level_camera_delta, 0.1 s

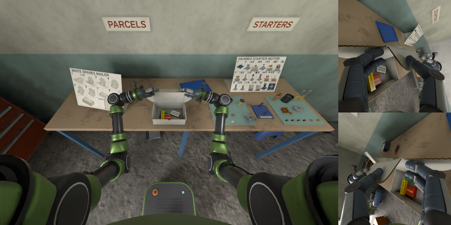R 101 508 558, -73 35 59, 60 74 31, 47, tips 0 -34 145, 12 31 146, -12 30 146. L -99 507 560, 74 34 57, 59 -74 -33, 47, tips 0 33 145, 12 -31 146, -12 -30 146. Base. Head 0 53. Camera 1590, 0 80 61, 100 0 0

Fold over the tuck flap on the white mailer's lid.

R501513497511496493493t500504500i500497500m500498500 L500513497511504507493t500495500i500503500m500502500 B500500500
